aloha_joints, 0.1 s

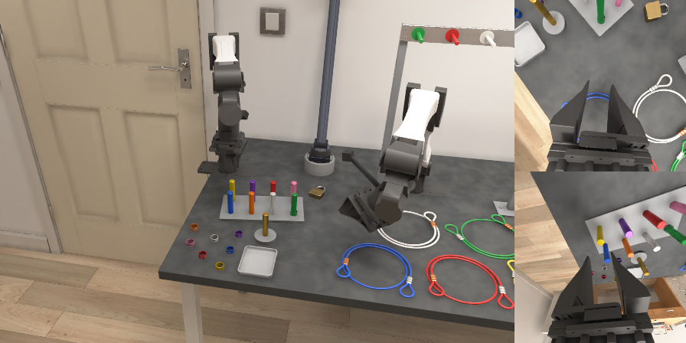R joints 17 -16 113 74 92 14, 244 -239 142, 17 1 -99, -5 100 0, 36. L joints 15 33 72 84 61 58, 379 94 119, -26 -43 -87, -73 68 -12, 36. Camera 1351 49 797, -84 -16 -52, -19 98 0
[0.267, 0.581, 1.260, 1.457, 1.069, 1.018, 0.48, 0.296, -0.283, 1.968, 1.294, 1.608, 0.248, 0.48]

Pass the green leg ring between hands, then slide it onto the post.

done
